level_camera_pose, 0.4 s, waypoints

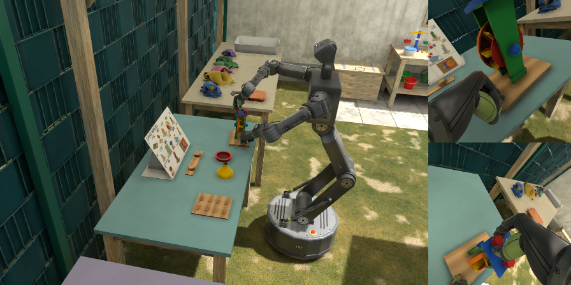R 180 1056 2166, 0 100 0, -39 0 92, 19, tips 15 28 124, 24 61 126, 6 63 125, -10 42 56, -22 42 51. L 244 1254 2076, 3 95 32, 89 12 -45, 0, tips 21 -44 80, 17 -50 125, 6 -44 75, -10 -40 66, -22 -38 60. Base. Camera 1282, 1 52 86, 100 -2 0
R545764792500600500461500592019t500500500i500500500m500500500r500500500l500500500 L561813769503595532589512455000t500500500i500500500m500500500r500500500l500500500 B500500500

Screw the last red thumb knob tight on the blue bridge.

R545764791500600500487500599026t500496500i500504500m500504500r500499500 L561817768504595530589510456000t499500500i498487502r500500501
